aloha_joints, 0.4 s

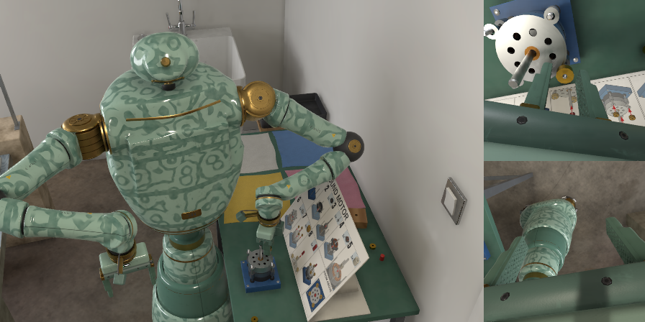R joints 98 53 -106 127 -122 93 -135, 354 -208 275, 0 1 -100, 1 -100 -1, 98. L joints 44 58 -92 135 69 -95 -15, 215 218 104, 0 1 -100, -81 59 0, 31. Torso joints 451. Base. Camera 1215 -180 1335, -74 23 -63, 32 95 -2
[0.763, 1.013, -1.610, 2.360, 1.197, -1.665, -0.258, 0.28, 1.714, 0.918, -1.858, 2.210, -2.133, 1.625, -2.348, 0.89, 0.451, 0.000, 0.000, 0.000]

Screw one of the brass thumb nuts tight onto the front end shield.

[0.757, 1.025, -1.604, 2.362, 1.191, -1.640, -0.260, 0.22, 1.714, 0.918, -1.858, 2.210, -2.133, 1.625, -2.348, 0.89, 0.451, 0.000, 0.000, 0.000]
